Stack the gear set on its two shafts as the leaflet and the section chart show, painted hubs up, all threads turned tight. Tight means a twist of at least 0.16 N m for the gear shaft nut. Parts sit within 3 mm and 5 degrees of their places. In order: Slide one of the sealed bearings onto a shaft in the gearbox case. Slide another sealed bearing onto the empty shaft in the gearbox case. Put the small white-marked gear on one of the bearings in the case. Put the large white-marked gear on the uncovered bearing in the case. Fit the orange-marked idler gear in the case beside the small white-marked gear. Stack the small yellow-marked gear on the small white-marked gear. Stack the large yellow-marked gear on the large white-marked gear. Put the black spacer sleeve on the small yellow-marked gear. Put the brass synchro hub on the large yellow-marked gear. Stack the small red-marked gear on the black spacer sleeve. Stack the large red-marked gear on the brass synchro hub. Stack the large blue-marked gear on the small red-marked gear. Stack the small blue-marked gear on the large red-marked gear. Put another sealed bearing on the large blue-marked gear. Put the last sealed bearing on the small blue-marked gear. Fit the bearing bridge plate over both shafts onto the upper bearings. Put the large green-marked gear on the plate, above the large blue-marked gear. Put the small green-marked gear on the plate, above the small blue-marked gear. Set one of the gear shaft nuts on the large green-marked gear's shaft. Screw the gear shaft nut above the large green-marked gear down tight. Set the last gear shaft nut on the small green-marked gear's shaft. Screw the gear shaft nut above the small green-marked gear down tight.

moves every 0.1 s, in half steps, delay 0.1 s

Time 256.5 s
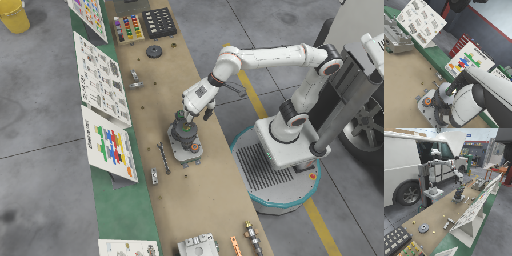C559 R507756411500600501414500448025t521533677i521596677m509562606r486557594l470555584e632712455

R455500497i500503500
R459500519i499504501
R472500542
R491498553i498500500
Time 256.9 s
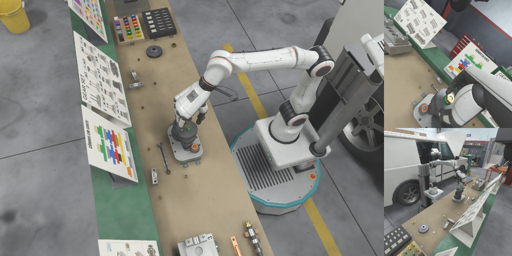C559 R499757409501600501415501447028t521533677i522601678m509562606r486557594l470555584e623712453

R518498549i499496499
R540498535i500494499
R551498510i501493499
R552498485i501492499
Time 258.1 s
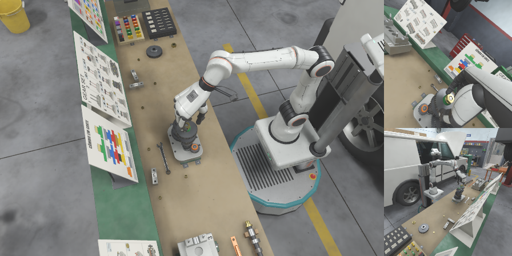C559 R499757409501600501415501447028t521533677i522601679m509562606r486557594l470555584e623712453

R518498549
R540498535i500494499
R551498510i501493499
R552498485i501492499
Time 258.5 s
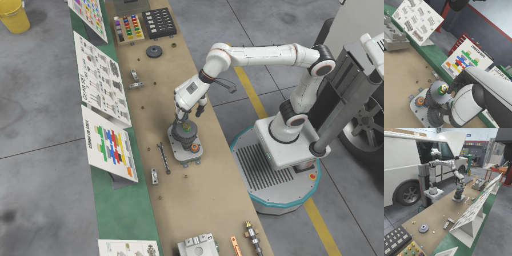C559 R501757418500600500415500448029t521533677i520605679m509562606r486557594l470555584e627712454

R536498459i502494499
R512500447
R484502457i500501500
R465500474i499503501
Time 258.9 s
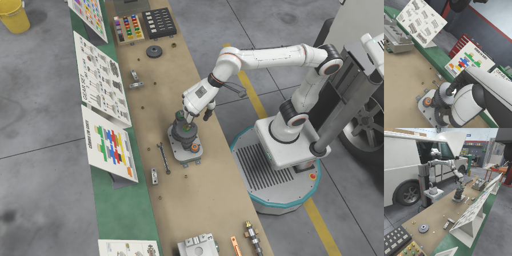C559 R507757411500600501414500448025t521533677i522596677m509562606r486557594l470555584e632712455

R455500497i499503501
R458500521i499503501
R472500542i499503500
R494498553
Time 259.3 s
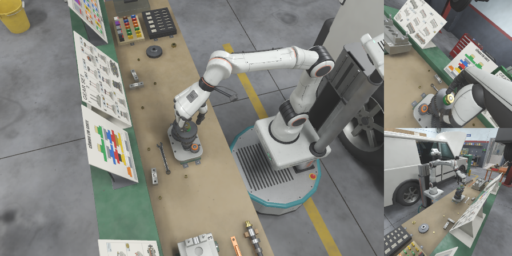C559 R499757409501600501415501447028t521533677i522601679m509562606r486557594l470555584e623712453

R518498549
R540498535i500494499
R550498509i500493499
R552498485i501492499
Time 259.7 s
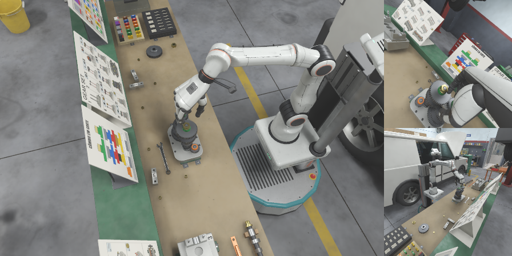C559 R501757418500600500415500448029t521533677i520605678m509562606r486557594l470555584e627712454

R537498460i502494499
R512500447i501499500
R483502455i500501500
R463500473i499503501
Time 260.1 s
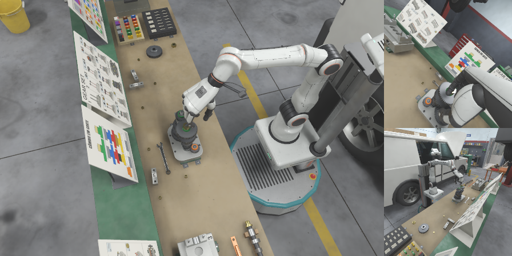C559 R507757411500600501414500448025t521533677i522596677m509562606r486557594l470555584e632712455

R458500498
R457500516i499504501
R466500514
R476500501
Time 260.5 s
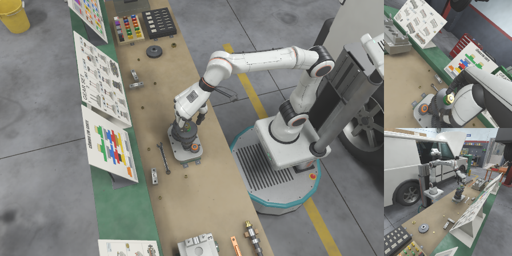C559 R499757408501600501415501448027t521533677i522601678m509562606r486557594l470555584e623712453

R489498496
Ri500499500
hold
hold
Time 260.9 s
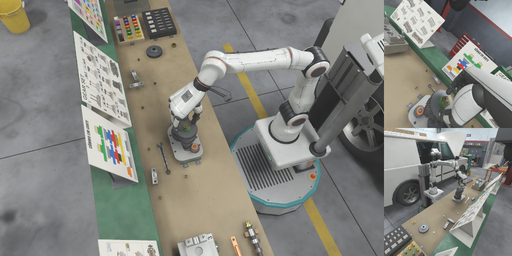C559 R495758408501600501415501448027t521533677i521601678m509562606r486557594l470555584e619712452

hold
R511498507498500501500
R518498516
R513496533
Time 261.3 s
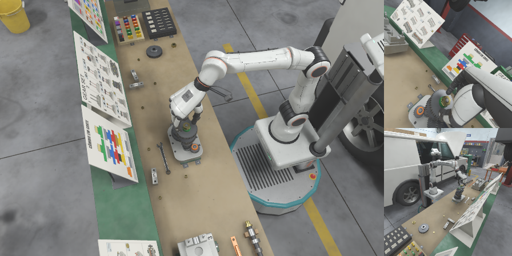C559 R496758409500600500415500448027t521533677i521601678m509562606r486557594l470555584e621712452

R506498546
R519500544i500496499
R539500533i500494499
R550498509i501493499
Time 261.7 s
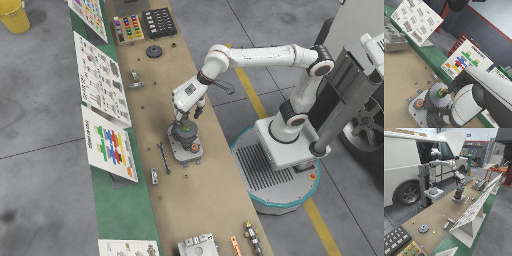C559 R498758417500600500415499448029t521533677i521605679m509562606r486557594l470555584e625712454

R549498482i502493499
R533498458i502495499
R509500450
R481502456i499502500
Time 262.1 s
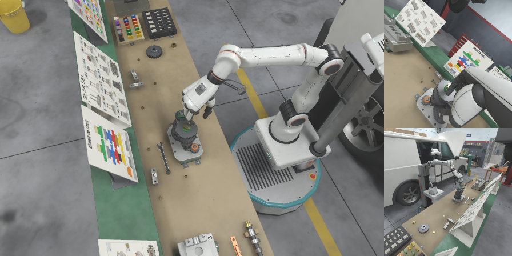C559 R507757414499600499414499448025t521533677i522597677m509562606r486557594l470555584e634712455

R465500469i499503501
R465500474i499503501
R471498482i499503501
R468500502
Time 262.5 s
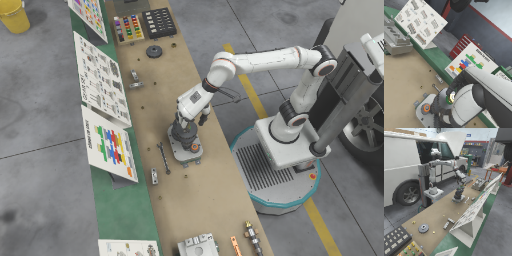C559 R501757406500600500415501448026t521533677i522599678m509562606r486557594l470555584e625712453

R466500522
R476500521
hold
hold
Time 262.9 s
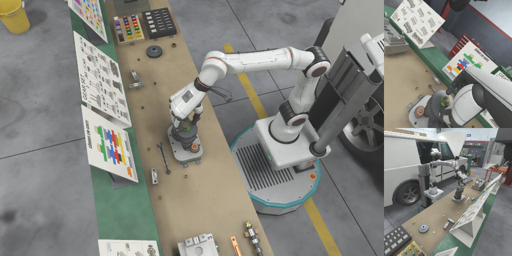C559 R495758408501600500415500448027t521533677i521600678m509562606r486557594l470555584e620712452

hold
hold
R501498502500472500500
R501498502500444500500
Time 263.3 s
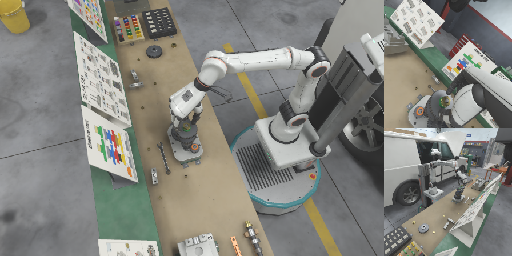C559 R495758408500600500415500448027t521533677i521600678m509562606r486557594l470555584e620712452

R500500503500434500500
R501498502499430498500
R501498502499448498500
R500498500499478498500
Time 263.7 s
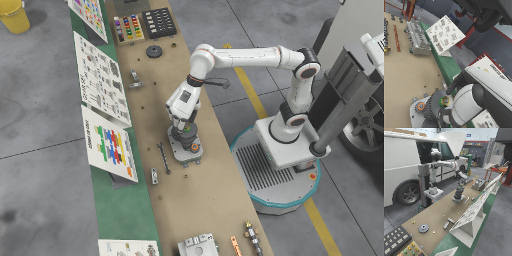C559 R495758408499600501448500415027t521533677i521600678m509562606r486557594l470555584e609714452

R503498500499494498500
Rt501501500i500498500
Rt501507500i500492500
Rt500512500i500487500
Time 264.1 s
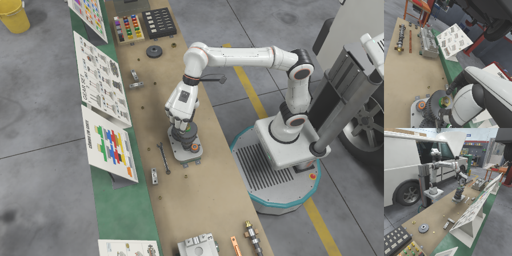C559 R495758408499600500457500410027t521533677i521600678m509562606r486557594l470555584e605714452

Rt500512500i501486500
Rt500510500i501493500
Rt500499500i500496499
Rt501507497i502488496m500499498r500500498l500501499
